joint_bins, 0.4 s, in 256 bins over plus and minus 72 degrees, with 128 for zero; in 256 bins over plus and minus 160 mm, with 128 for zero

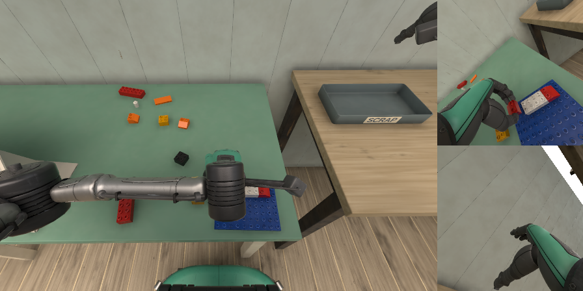R joints 24 57 5 112 21 -34 38, 636 -405 340, 81 -7 -58, 58 -5 82, 96, tips 15 -12 123, 21 106 124, 4 106 125, -13 107 122, -28 104 102. L joints 60 24 -82 129 17 -105 86, 366 -27 64, 0 0 -100, -100 2 0, 26, tips 15 -25 124, 24 -66 125, 6 -66 126, -10 -43 56, -22 -42 51. Torso joints 195. Base. Head 0 43. Camera 161 0 492, 59 0 -81, 0 -100 0

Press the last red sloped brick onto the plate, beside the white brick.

128 128 128 128 128 128 128 255 128 128 128 128 128 128 128 128 128 128 128 128 128 128 128 127 128 127 128 126 129 128 30 128 128 128 128 128 128 128 128 128 128 128 128 128 128 128 128 128 128 128 128 128
